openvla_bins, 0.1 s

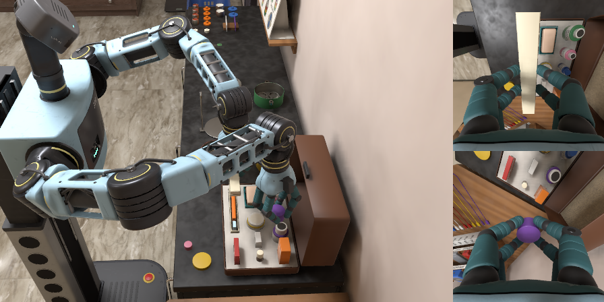R 117 142 976, 9 82 56, 84 -36 40, 13, tips 19 -14 130, 19 15 130, -19 14 130, -19 -14 130. L 20 47 1147, 0 73 68, 100 -2 2, 20, tips 19 18 130, 19 -18 131, -19 -18 130, -19 18 131. Base. Camera 1013, 0 -74 -68

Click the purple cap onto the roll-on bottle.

128 128 128 128 128 128 0 128 128 128 128 128 128 128 128 128 128 128 128 128 140 138 128 128 128 11 128 128 128 128 128 128 128 128 128 128 128 128 128 128 128
